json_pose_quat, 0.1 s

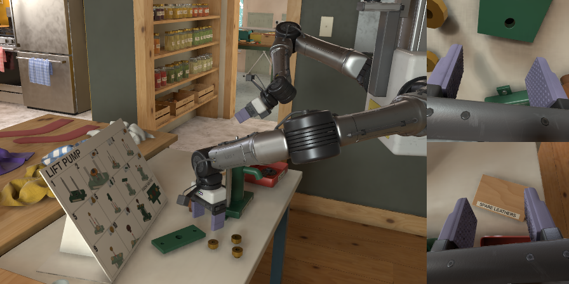R 494 -213 213, 75 -25 -62, -32 -95 0, 57. L 588 219 32, 0 0 -100, 67 -74 0, 74. Base. Camera 534 1226 617, 4 -94 -33, -100 -5 3
{"right": {"position": [0.494, -0.213, 0.213], "rotation": [0.072, 0.887, -0.147, 0.432], "gripper": 0.057}, "left": {"position": [0.588, 0.219, 0.032], "rotation": [0.002, 0.933, 0.361, 0.001], "gripper": 0.074}, "base": [0.000, 0.000, 0.000]}

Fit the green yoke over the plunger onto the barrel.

{"left": {"position": [0.591, 0.223, 0.033], "rotation": [0.000, 0.933, 0.361, 0.002]}}
